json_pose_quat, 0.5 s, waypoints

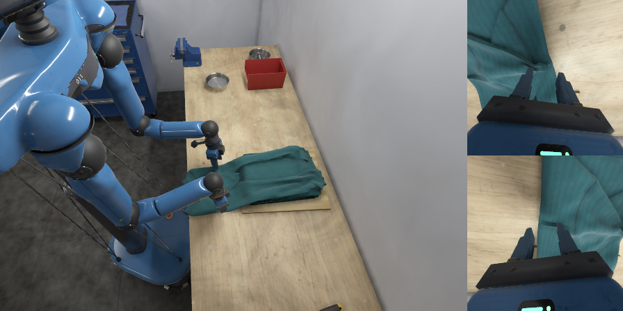R 417 -134 941, 11 6 -99, -31 95 3, 46. L 427 91 940, 11 -8 -99, 38 92 -4, 46. Base. Camera 373 -624 1991, 11 57 -81, 99 -14 3
{"right": {"position": [0.417, -0.134, 0.941], "rotation": [0.061, -0.158, 0.985, 0.023], "gripper": 0.046}, "left": {"position": [0.427, 0.091, 0.940], "rotation": [0.061, 0.193, 0.979, -0.030], "gripper": 0.046}, "base": [0.000, 0.000, 0.000]}

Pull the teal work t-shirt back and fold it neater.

{"right": {"position": [0.419, -0.135, 0.919], "rotation": [0.071, 0.020, 0.996, 0.042]}, "left": {"position": [0.428, 0.092, 0.920], "rotation": [0.070, 0.017, 0.996, -0.048]}}
